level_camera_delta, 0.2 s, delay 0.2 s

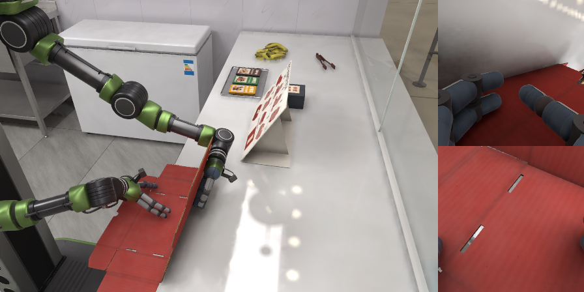R -217 841 838, 71 66 26, 38 -6 -92, 126, tips 0 -75 146, 12 74 147, -12 74 147. L -72 806 780, -37 65 -66, 15 -67 -73, 15, tips 0 16 145, 12 -16 147, -12 -16 147. Base. Camera 1661, -1 60 80, 100 1 0

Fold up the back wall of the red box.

R500509499500500502490t500504501i500500500m500493502 L528490573503497493501t500500500i500500500m500500500 B500500500
